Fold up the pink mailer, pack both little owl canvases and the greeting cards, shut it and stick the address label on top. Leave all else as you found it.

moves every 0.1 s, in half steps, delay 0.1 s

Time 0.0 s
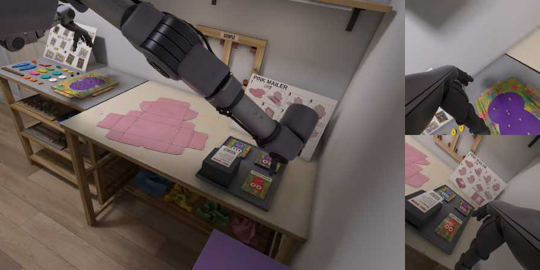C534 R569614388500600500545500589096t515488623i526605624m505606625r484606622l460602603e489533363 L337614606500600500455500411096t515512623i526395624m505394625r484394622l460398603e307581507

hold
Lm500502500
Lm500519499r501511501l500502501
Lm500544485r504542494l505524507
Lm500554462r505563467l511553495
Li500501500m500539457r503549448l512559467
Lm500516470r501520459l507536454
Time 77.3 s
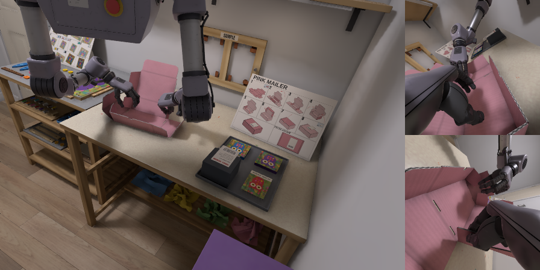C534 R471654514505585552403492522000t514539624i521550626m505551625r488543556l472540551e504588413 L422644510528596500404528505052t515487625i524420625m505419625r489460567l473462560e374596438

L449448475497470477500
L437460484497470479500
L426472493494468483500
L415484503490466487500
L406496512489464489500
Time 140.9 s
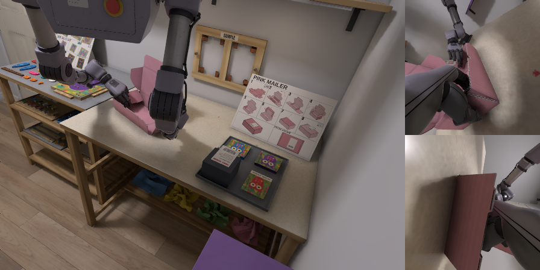C534 R469659508514552584402497518000t511539623i521551626m505554625r488543556l472540551e483584403 L411661536535591522421516559047t510483625i523420628m505422630r488455557l472459551e369594471

hold
hold
Li500497499m500499498
Li499506499m500510497
Li499508499m500512497
hold
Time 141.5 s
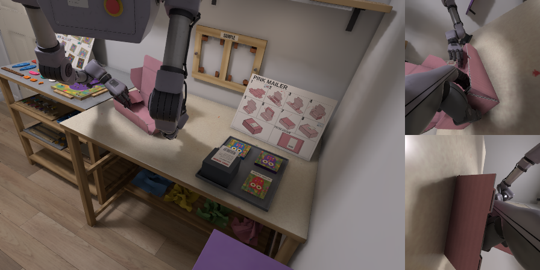C534 R469659509514552584402497518000t511539623i521551626m505554625r488543556l472540551e482584403 L411661537535591522421516559050t511482625i524417628m505419630r488455557l472459551e369594471

Lm500513497
Lt508457485i499508499m500512497
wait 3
L496504500
L496510500489498491500
L496516500
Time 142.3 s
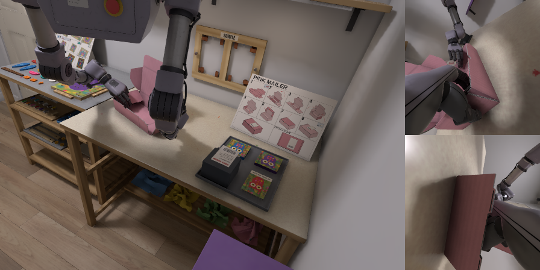C534 R469659509514552584402497518000t511539623i521551626m505554625r488543556l472540551e482584403 L411661537536591522421517559049t511483625i524418627m505420630r488455557l472459551e369594471

L496520500491500493500
L498522498496500501500i499506499m500511497
L499522496501498510500m500510497
L501520494504498513500m500509498
L503520492504500513500m500508498
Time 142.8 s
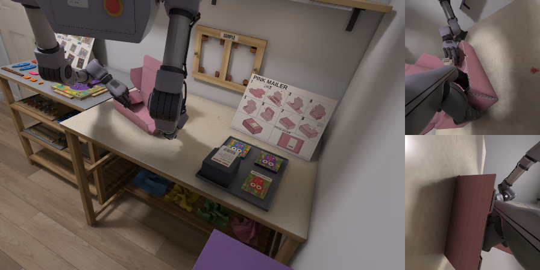C534 R469659509514552584402497518000t511539623i521551626m505554625r488543556l472540551e482584403 L410662537524592531420501560041t512478624i523420626m505422629r488456555l472459551e371595467

L503518490504500513500
L505518491504498513500
L505520489501498508500
L503522490498498504500
Lm500507498
